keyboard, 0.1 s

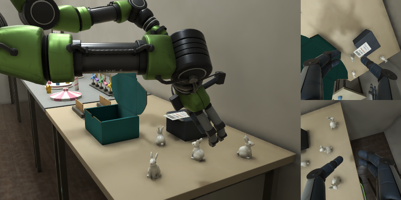R 136 242 622, 43 87 25, 36 8 -93, 37, tips 0 -28 145, 12 27 146, -12 27 146. L 30 153 1037, 8 98 -18, 95 -13 -29, 51, tips 0 33 146, 12 -35 147, -12 -35 147. Base. Camera 382, 0 25 97, 100 0 0

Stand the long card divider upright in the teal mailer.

R> z3 L> x8 thumb 0 -4 0 index 0 -1 0 middle 0 -1 0
